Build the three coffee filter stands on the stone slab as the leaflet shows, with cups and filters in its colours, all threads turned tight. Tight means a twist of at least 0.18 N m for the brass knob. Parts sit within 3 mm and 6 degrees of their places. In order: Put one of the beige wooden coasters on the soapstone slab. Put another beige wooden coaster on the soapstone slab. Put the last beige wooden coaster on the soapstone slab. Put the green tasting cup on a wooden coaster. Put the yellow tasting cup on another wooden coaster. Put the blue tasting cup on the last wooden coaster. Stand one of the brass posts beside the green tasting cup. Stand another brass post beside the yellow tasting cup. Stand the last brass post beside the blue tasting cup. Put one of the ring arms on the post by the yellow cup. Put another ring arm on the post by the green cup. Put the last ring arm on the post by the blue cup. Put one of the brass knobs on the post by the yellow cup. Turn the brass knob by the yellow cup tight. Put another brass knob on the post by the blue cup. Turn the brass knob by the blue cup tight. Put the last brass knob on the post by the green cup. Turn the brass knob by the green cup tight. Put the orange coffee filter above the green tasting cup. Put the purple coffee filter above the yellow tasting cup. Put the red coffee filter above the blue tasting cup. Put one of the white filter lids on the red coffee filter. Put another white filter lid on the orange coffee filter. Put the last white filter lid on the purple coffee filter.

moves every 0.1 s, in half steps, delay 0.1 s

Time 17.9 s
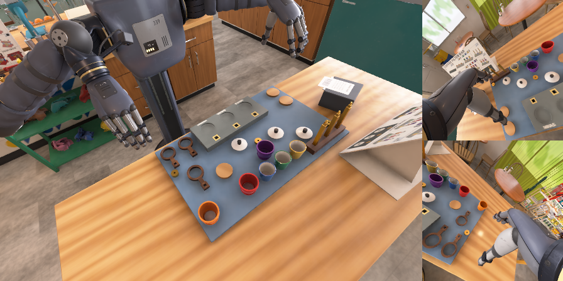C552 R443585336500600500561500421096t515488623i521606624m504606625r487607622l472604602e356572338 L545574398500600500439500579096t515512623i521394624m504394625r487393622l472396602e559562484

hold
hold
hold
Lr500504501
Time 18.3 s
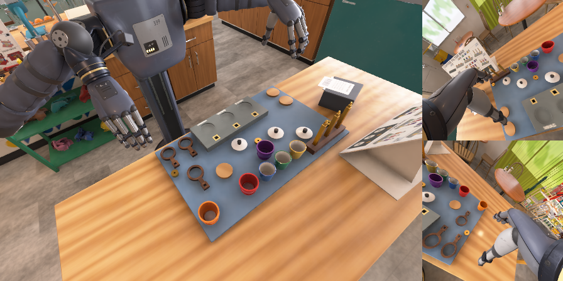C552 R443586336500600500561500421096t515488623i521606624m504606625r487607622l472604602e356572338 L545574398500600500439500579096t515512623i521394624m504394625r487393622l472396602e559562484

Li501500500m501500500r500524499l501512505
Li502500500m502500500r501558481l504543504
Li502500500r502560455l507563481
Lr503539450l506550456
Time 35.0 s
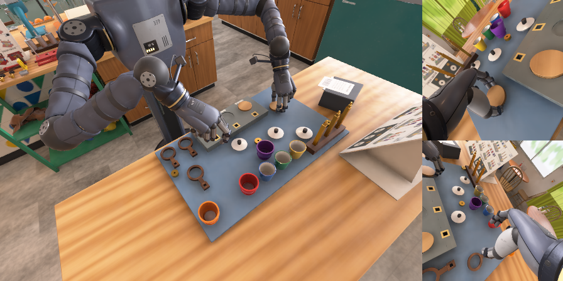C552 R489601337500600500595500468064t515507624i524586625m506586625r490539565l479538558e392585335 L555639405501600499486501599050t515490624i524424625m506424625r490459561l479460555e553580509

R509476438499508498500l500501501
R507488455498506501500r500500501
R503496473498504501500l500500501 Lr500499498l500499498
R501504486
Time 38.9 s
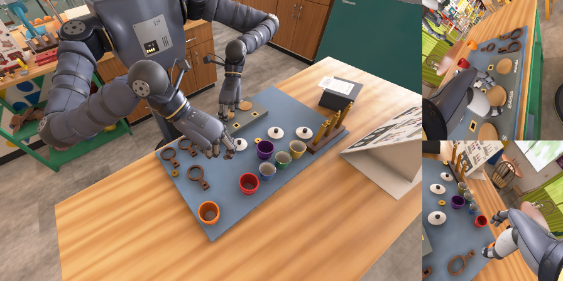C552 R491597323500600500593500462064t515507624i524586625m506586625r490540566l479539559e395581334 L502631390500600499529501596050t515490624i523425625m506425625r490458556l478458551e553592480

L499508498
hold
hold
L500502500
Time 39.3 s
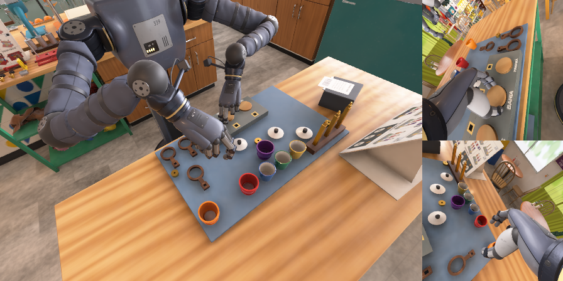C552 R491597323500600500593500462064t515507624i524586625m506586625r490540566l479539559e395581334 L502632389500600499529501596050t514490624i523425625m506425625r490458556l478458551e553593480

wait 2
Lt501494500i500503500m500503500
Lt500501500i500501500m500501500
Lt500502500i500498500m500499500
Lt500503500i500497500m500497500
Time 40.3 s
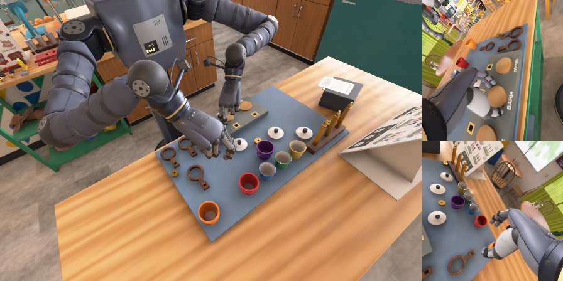C552 R491597323500600500593500462064t515507624i524586625m506586625r490540566l479539559e395581334 L502632389500600499529501596064t514495625i524416626m506416625r490459557l478459552e553593480

Lt501506499m500495500r500501507l501502506
Lt500498500r500501506l501502506
Lt500495500m500498500
Lt500498500
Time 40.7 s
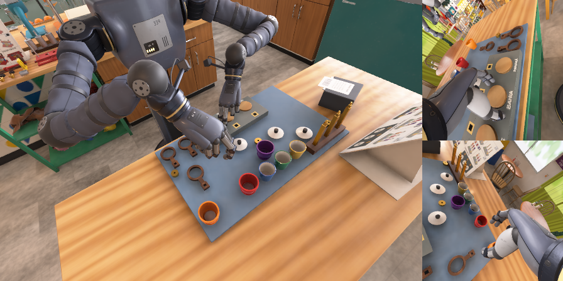C552 R491597323500600500593500462064t515507624i524586625m506586625r490540566l479539559e395581334 L502633389500600499529501596075t515501624i524411626m506411625r490460565l479461558e553593480

Lt500494501i500502500m500502500
Lt500490501i500505500m500504500r500500497l500500498
Lt500487501i500506500m500506500l501500497
Lr500500497
Lt500500499i500496500m500496500r500500502l500500502
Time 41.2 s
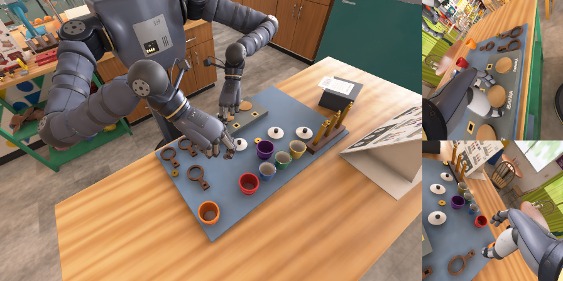C552 R491597323500600500593500462064t515507624i524586625m506586625r490540566l479539559e395581334 L502632389500600499529501596063t515494625i524416625m506416625r490460563l479461557e553593480

Lt500503499i500494500r500500502l500500502
L501492497t500504499r500500502
L502470499t500504500r500500501l500500501
L511450487t500496500i500501500m500502500
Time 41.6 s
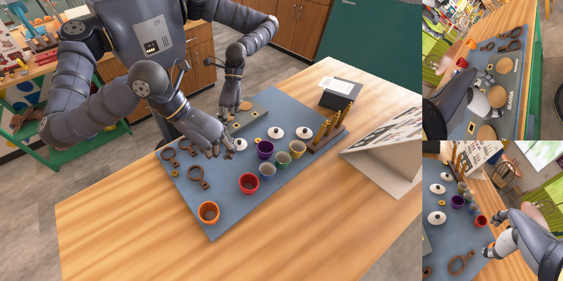C552 R491597323500600500593500462064t515507624i524586625m506586625r490540566l479539559e395581334 L502630389500600499529501596070t515496624i524411626m506411625r490460565l479461559e553592479

L526444465500496500500t500490500i500504500m500504500r500499499l500500499
L543456442502492499500t500498500i500501500m500501500r500500501l501500500
L555478423502490499500t500495500i500504500m500504500r500500499l500500499
L562492415500488500500t500503500i500501500m501500500r500500501l500500501
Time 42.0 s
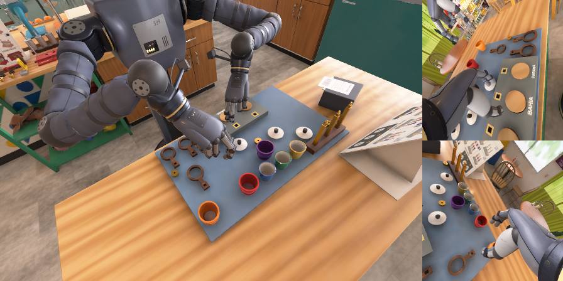C552 R491597323500600500593500462064t515507624i524586625m506586625r490540566l479539559e395581334 L509621380500600500525500597062t515491624i524413626m506413625r490460565l479461559e554588474

L564496414500488500500
L565496415500488500500i500499500m500499500
L565496415499488498500
L563498416497488499500e484488443
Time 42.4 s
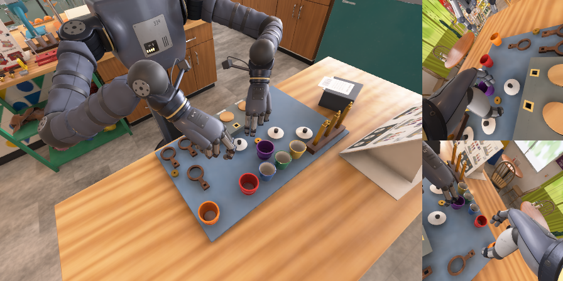C552 R491597323500600500593500462064t515507624i524586625m506586625r490540566l479539559e395581334 L523620361500600501517499599063t515492624i524414626m506414625r490460566l478461560e552587461

L562498415497488499500e481482437
L561502420499488498500
L556504428499490498500
L545508441499492498500
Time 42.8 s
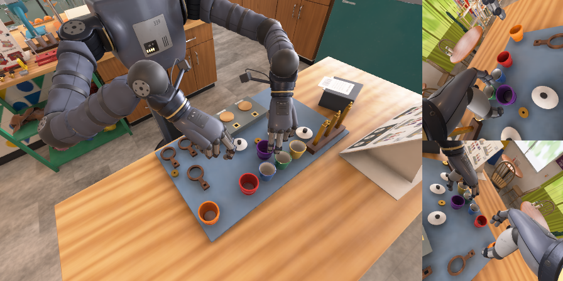C552 R491597323500600500593500462064t515507624i524586625m506586625r490540566l479539559e395581334 L537620344499600501508499600063t515492624i524414626m506414625r490460566l478461560e548584448

L533512456499494498500
L522514474
L511512487499498498500
L504510495499498498500
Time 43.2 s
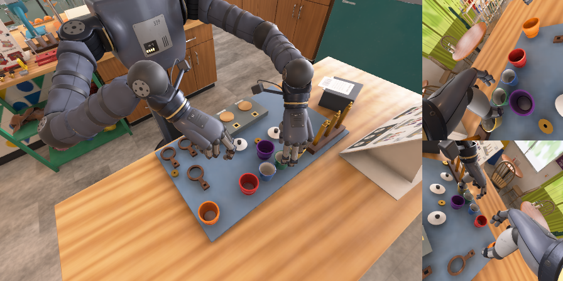C552 R491597323500600500593500462064t515507624i524586625m506586625r490540566l479539559e395581334 L543622336500600501505499600063t515492624i524414626m506414625r490460566l478461560e543583438

L502506499
hold
L500500500
hold
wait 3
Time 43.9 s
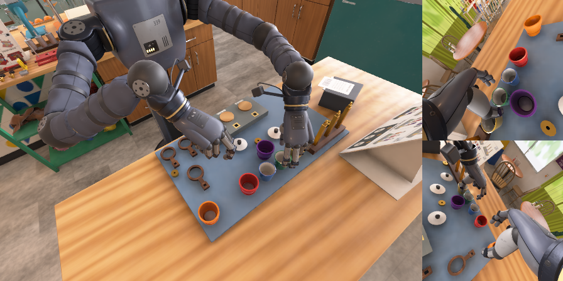C552 R491597323500600500593500462064t515507624i524586625m506586625r490540566l479539559e395581334 L544623335500600500504500600063t515492624i524414626m506414625r490460566l478461560e542583438

L500516500
L499532503
L499534503
L500526500t500495500i500504500m500504500
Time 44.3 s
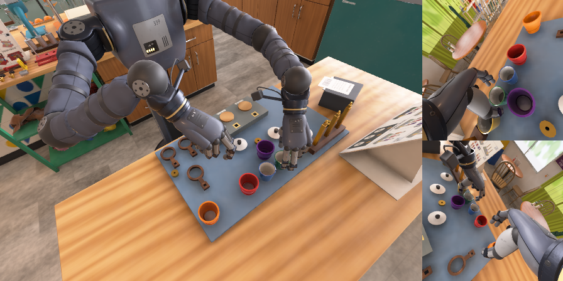C552 R491597323500600500593500462064t515507624i524586625m506586625r490540566l479539559e395581334 L544628335500600501504499600063t515492624i524414626m506414625r490460566l478461560e542585438

L500518500t500488500i500511500m500512500
L500510500t500488500i500512500m500512500
Lt500498500i500501500m500501500
Lt500495500i500501500m500501500r500500499l501500499
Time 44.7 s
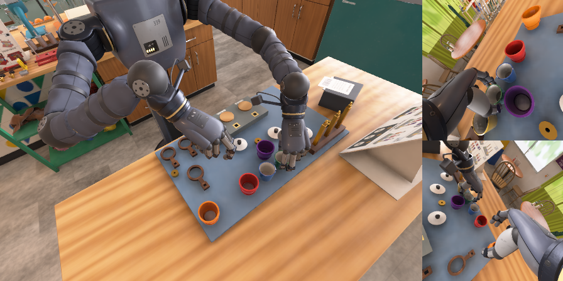C552 R491597323500600500593500462064t515507624i524586625m506586625r490540566l479539559e395581334 L544631335500600500504500600045t515483624i524424626m506424625r490460566l478461560e541587438

Lt501490498i499502499m500503499r500500497l501500497
Lt501488498i499506499m500506499
Lt501489498i500506499m500506499r500500497
Lm500507499r500500497l501500498
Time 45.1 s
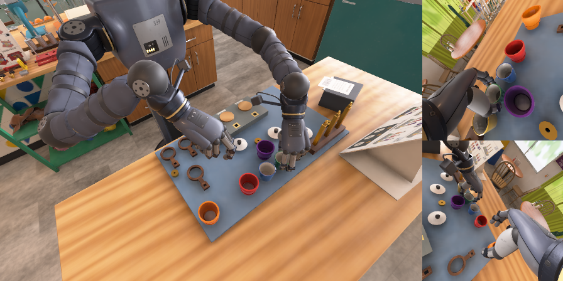C552 R491597323500600500593500462064t515507624i524586625m506586625r490540566l479539559e395581334 L544631335500600500504500600043t515481624i523423625m506423625r490460563l479461557e541587438

Lt500490499l501500498
Lr500500497l500500498
Lr500500497l500500498
hold
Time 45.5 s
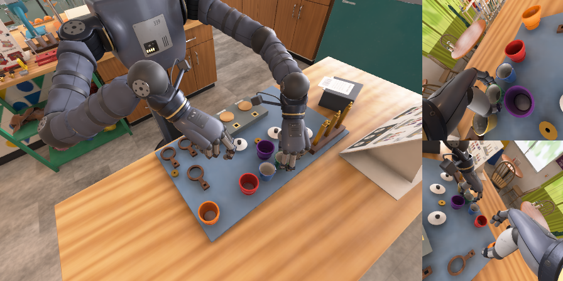C552 R491597323500600500593500462064t515507624i524586625m506586625r490540566l479539559e395581334 L544631335500600500504500600043t515481624i524424625m506424625r490460560l479461555e541587438

L500496500t500489498r500499497l500499498
L500476500
L499448503
L498416508r500499499l500499499e517460506
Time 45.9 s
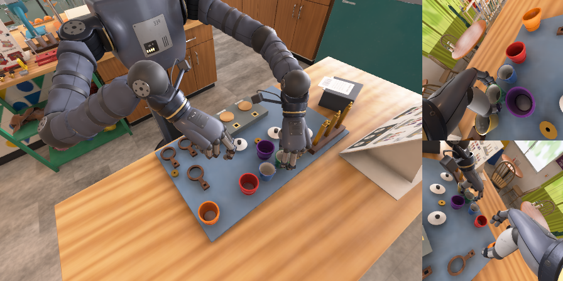C552 R491597323500600500593500462064t515507624i524586625m506586625r490540566l479539559e395581334 L544628335500600500504500600043t515481624i524424625m506424625r490459557l479460552e541586438

L494398517500502500500e522452511
L487408542500506500500
L477434570500510500500r499499499l500499499
L471466596500514500500
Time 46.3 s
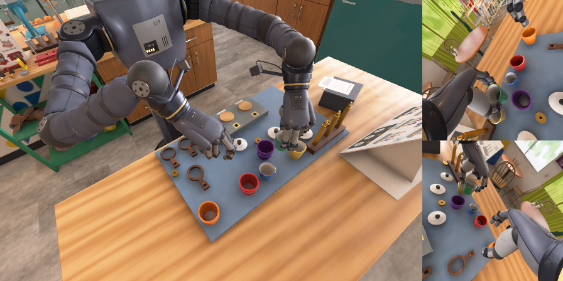C552 R491597323500600500593500462064t515507624i524586625m506586625r490540566l479539559e395581334 L541609342501600500507500600043t515481624i524424625m506424625r490458557l478459552e546578442

L468488610501516502500
L466500615501518502500
L465502614501518502500e527502597
L462502613501518502500
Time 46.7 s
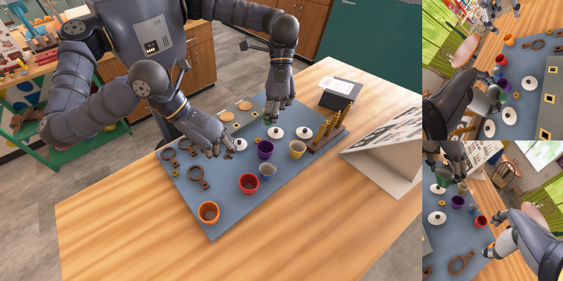C552 R491597323500600500593500462064t515507624i524586625m506586625r490540566l479539559e395581334 L534606365501600499519501598043t515481624i524424625m506424625r490458556l478458551e554580461

L462502613501516502500
L464508612503516501500
L467516605503516501500
L472530589501514502500
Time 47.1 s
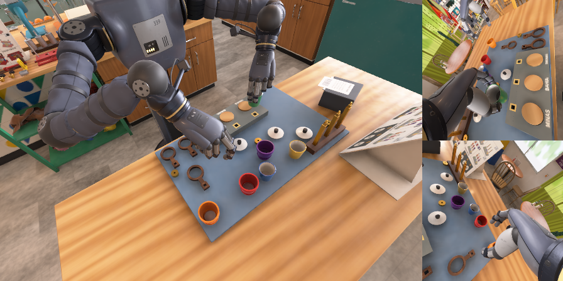C552 R491597323500600500593500462064t515507624i524586625m506586625r490540566l479539559e395581334 L526607389501600499530500595043t515481624i524424625m506424625r490458556l478458551e557579483

L477542570501512502500
L483548548
L491546528501504502500
L496536514
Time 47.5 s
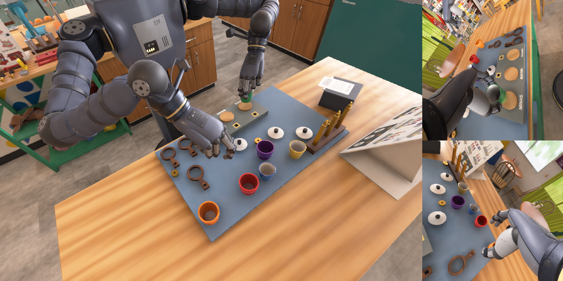C552 R491597323500600500593500462064t515507624i524586625m506586625r490540566l479539559e395581334 L522617403501600499537501593043t515481624i524424625m506424625r490458556l478458551e555580500

L498524505503502501500
L498512501
L500504500
hold
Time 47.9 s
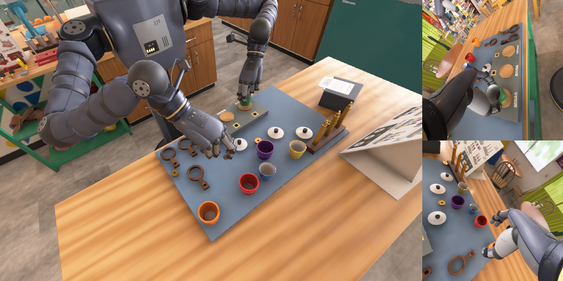C552 R491597323500600500593500462064t515507624i524586625m506586625r490540566l479539559e395581334 L521620404500600500538500593043t515481624i524424625m506424625r490458556l478458551e555581501

L500500500
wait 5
L502508499
L503516501
L503516501
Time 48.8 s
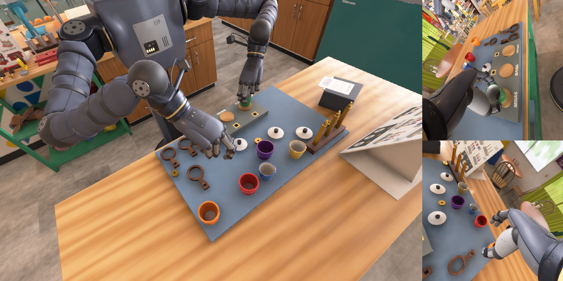C552 R491597323500600500593500462064t515507624i524586625m506586625r490540566l479539559e395581334 L522622404500600500538500593043t515481624i524424625m506424625r490458556l478458551e555581501

L500510500
hold
hold
L500502500
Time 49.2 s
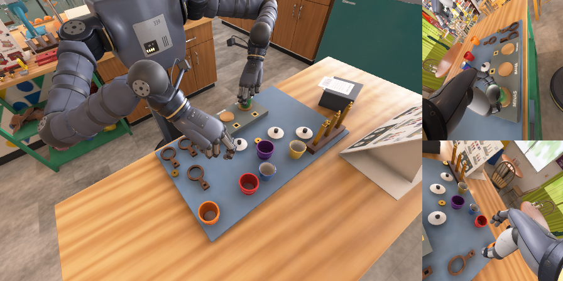C552 R491597323500600500593500462064t515507624i524586625m506586625r490540566l479539559e395581334 L522624404500600500538500593043t515481624i524424625m506424625r490458556l478458551e554582501

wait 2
Lt500492499i499504500m500504499r500499500
Lt500497500i500501500m500502500
L500500500t500501500i500499500m500499500r500501500
Lt500502500i500498500m500498500r500501500
Lt500503500i500496500m500496500
Lt500504500i500496500m500496500
L500500500t500509500i500492500m500492500r500501502l500502504
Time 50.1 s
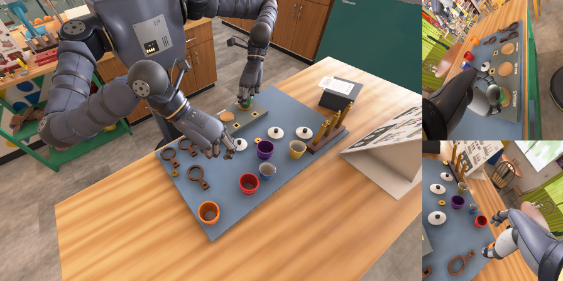C552 R491597323500600500593500462064t515507624i524586625m506586625r490540566l479539559e395581334 L522624404500600500538500593049t515484624i524421625m506421625r490458556l478458551e554582501

Lr500501506l500501503
Ll501502506
Ll501500503
Lr500500502l500500503
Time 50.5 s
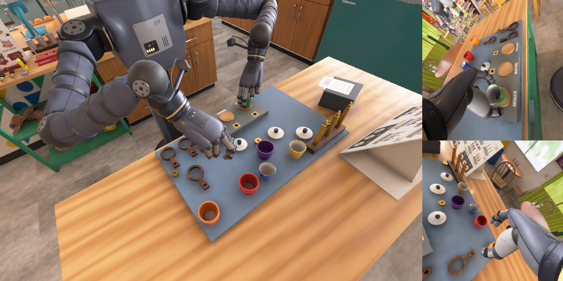C552 R491597323500600500593500462064t515507624i524586625m506586625r490540566l479539559e395581334 L522624404500600500538500593064t515492624i524414625m506414625r490459561l478460556e554582501

Lr500500502l500500502
L500496500r500500502
L500476500r500500502
L502450495500498500500r500500502l501500501
L515432473500492500500r500500502
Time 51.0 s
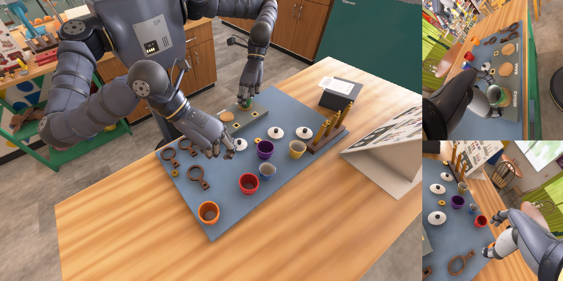C552 R491597323500600500593500462064t515507624i524586625m506586625r490540566l479539559e395581334 L522622404500600500538500593064t515493624i524414625m506414625r490459564l478460558e554581501

L531428448500486500500e513484445
L547450423500482500500l500501501
L555476405500478500500
L558492399500474500500
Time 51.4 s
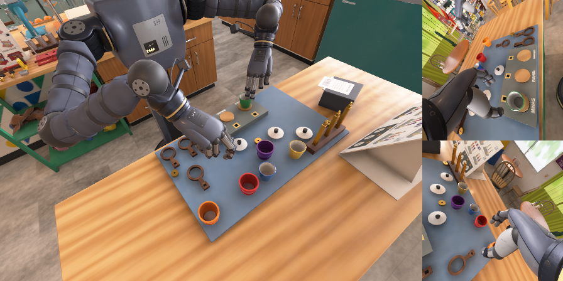C552 R491597323500600500593500462064t515507624i524586625m506586625r490540566l479539559e395581334 L528608393500600500529500596064t515493624i524414625m506414625r490459566l479460559e557579490

L561498400499474498500
L561500400499474498500
L561502400499474498500
L557514402499474498500e483494420
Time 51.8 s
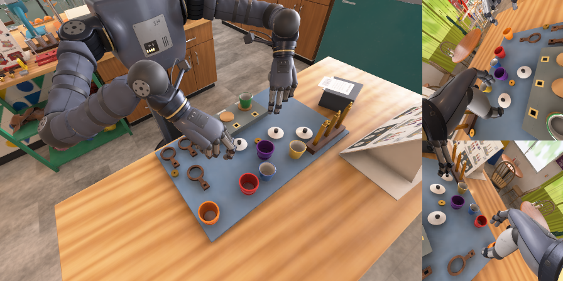C552 R491597323500600500593500462064t515507624i524586625m506586625r490540566l479539559e395581334 L543607369499600501508499600064t515493624i524414625m506414625r490459566l478461560e555580466

L556526407499476498500
L549538420497478499500
L540550436496482497500
L527554458498488497500
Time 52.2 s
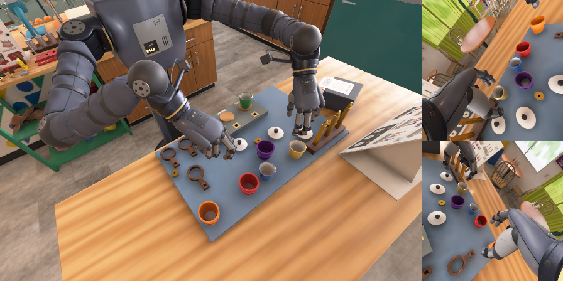C552 R491597323500600500593500462064t515507624i524586625m506586625r490540566l479539559e395581334 L553612352499600501493499600064t515493624i524414625m506414625r490459566l478461560e551580454

L516550475499492498500
L508538489
L503524496
L502514499
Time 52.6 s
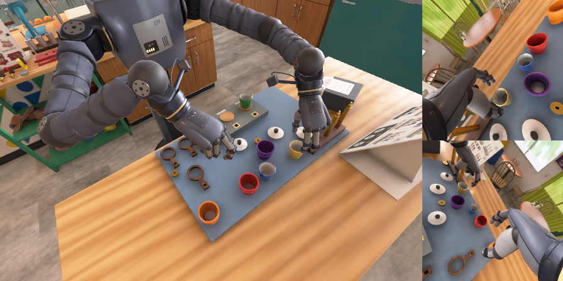C552 R491597323500600500593500462064t515507624i524586625m506586625r490540566l479539559e395581334 L557621345500600500486500599064t515493624i524414625m506414625r490459566l478461560e548583448

L500508500
hold
hold
hold
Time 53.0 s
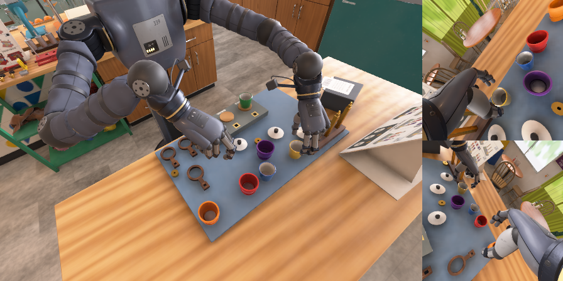C552 R491597323500600500593500462064t515507624i524586625m506586625r490540566l479539559e395581334 L558623345500600500486500599064t515493624i524414625m506414625r490459566l478461560e548584448

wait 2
L501516502
L501532502
L501534502
L500526500t500496500i500504500m500504500
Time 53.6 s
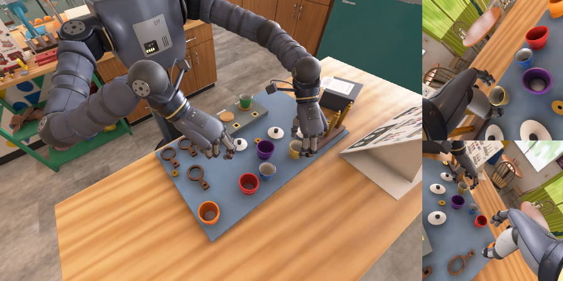C552 R491597323500600500593500462064t515507624i524586625m506586625r490540566l479539559e395581334 L558628345500600500486500599064t515493624i524414625m506414625r490459566l478461560e547586448

L500518500t500488500i500512500m500512500
L500510500t500488500i500512500m500512500
Lt500499500i500501500m500501500
Lt500495499i499501499m500501499r500500499l500500499
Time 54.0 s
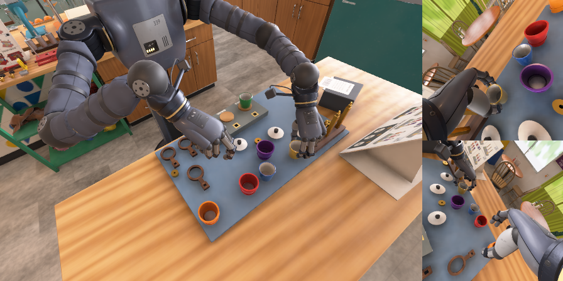C552 R491597323500600500593500462064t515507624i524586625m506586625r490540566l479539559e395581334 L558631345500600500486500599045t515484625i524424625m506424625r490459566l478461560e547588448

Lt501491499i499503500m500503499r500500497l501500497
Lt501488499i499507500m500506499
Lt501490499i500506500m500506499r500500497l501499497
Lt500489498i500507499m500506499r500500497l501499497
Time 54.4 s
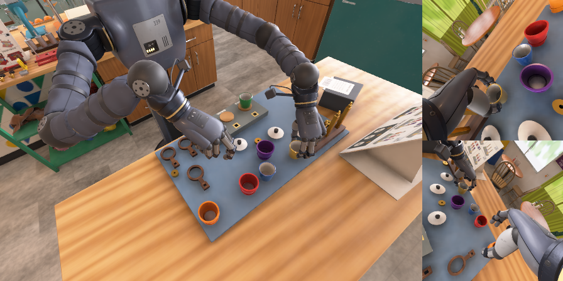C552 R491597323500600500593500462064t515507624i524586625m506586625r490540566l479539559e395581334 L558631345500600500486500599043t515481624i523424626m506424625r490460563l479461557e547588448

Li500507499m500506499
Lr500500497l500500498
Ll500500498
Lr500499497l500500498
L498496501
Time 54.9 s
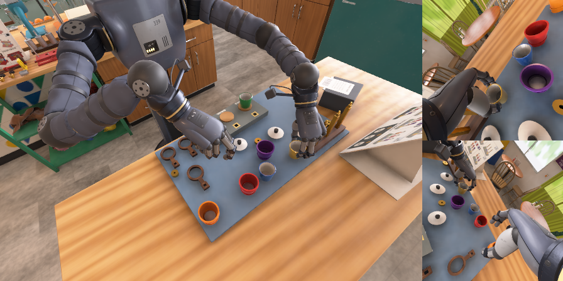C552 R491597323500600500593500462064t515507624i524586625m506586625r490540566l479539559e395581334 L558631345500600500486500599042t515481624i524424626m506425625r490460560l479460554e547588448

L498476501r500499498l500499498
L495452503
L476428511e516468512
L454420521t502488499r499499499l500499499
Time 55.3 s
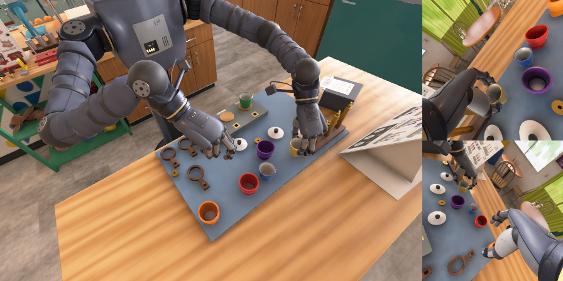C552 R491597323500600500593500462064t515507624i524586625m506586625r490540566l479539559e395581334 L557626345500600500486500599042t515482624i524425626m506425625r490459557l479459552e547586449

L430434530
L410458539
L400480542
L396494544
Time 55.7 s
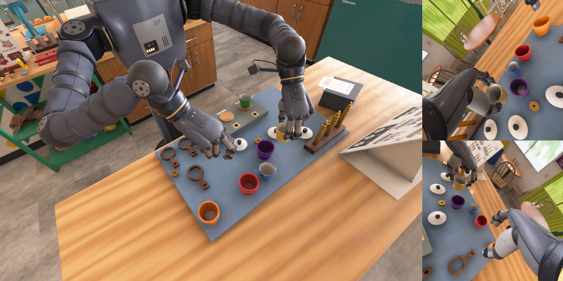C552 R491597323500600500593500462064t515507624i524586625m506586625r490540566l479539559e395581334 L543613351501600499486501599042t515482625i524425626m506425625r490458556l478458551e551582453

L395500545
L395502545e499506503
L395502545
L396500544
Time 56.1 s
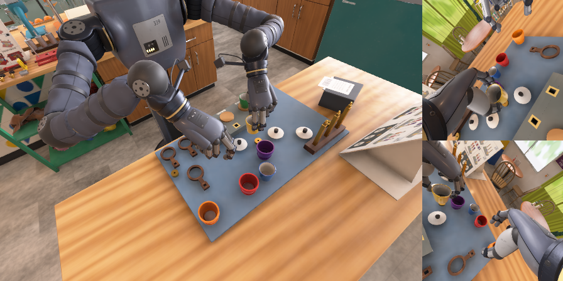C552 R491597323500600500593500462064t515507624i524586625m506586625r490540566l479539559e395581334 L520612361500600499486501599042t515482625i524425626m506425625r490458556l478458551e551584456

L396504544
L400508542
L407514538
L418520534
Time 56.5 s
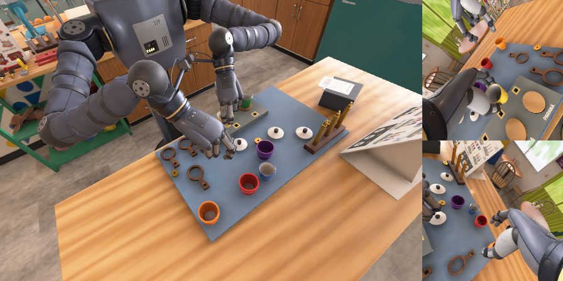C552 R491597323500600500593500462064t515507624i524586625m506586625r490540566l479539559e395581334 L495613371500600499486501599042t516482625i524425626m506425625r490458556l478458551e547588450

L439526527e483516478
L460526518
L478520510
L490516506
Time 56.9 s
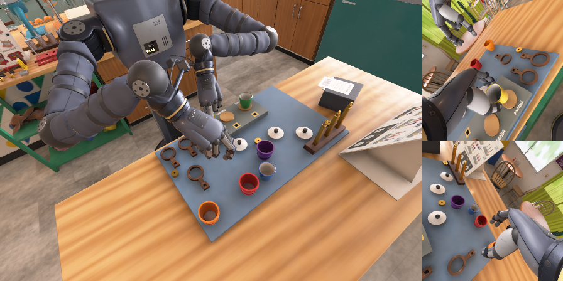C552 R491597323500600500593500462064t515507624i524586625m506586625r490540566l479539559e395581334 L484618376500600500486500599042t516482625i524425626m506425625r490458556l478458551e545591447

L497510502
L498504501
L500502500
hold
